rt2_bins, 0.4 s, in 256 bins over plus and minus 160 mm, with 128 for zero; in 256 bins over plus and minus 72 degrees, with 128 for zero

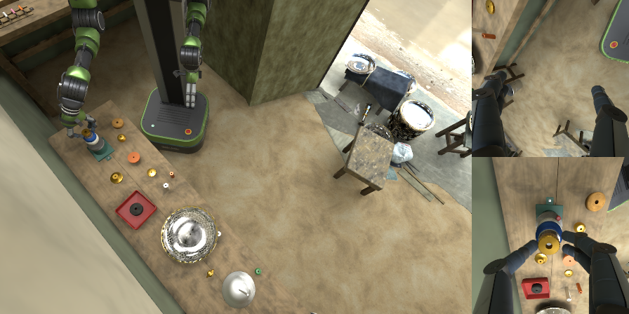R 614 -152 181, -2 0 -100, -87 49 1, 35, tips 0 -27 145, 12 25 147, -12 26 146. L 329 246 157, 43 4 -90, -90 -9 -43, 126, tips 0 75 145, 12 -74 147, -12 -74 147. Base. Camera 1081 471 1226, -41 2 -91, -14 99 9

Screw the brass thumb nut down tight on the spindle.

0 128 128 128 128 128 128 223 128 138 124 128 121 125 128 121 125 128 128 128 128 128 128 0 128 128 128 128 128 128 128 128 128 128 128 128
